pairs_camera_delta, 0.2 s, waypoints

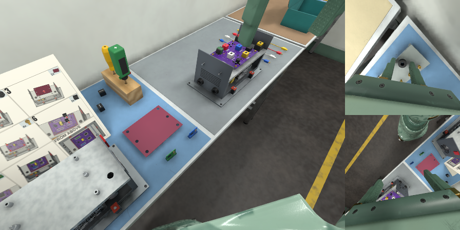R 160 -121 226, 0 59 80, -97 19 -14, 110. L -760 223 431, 0 59 81, 28 -77 57, 37. Base. Camera 517, 0 -59 -80

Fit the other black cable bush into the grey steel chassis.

R: position x=+0 y=+0 z=+0 | L: position x=+0 y=+0 z=+1 rotation rx=+0.0 ry=-0.3 rz=-0.4 grip=-37
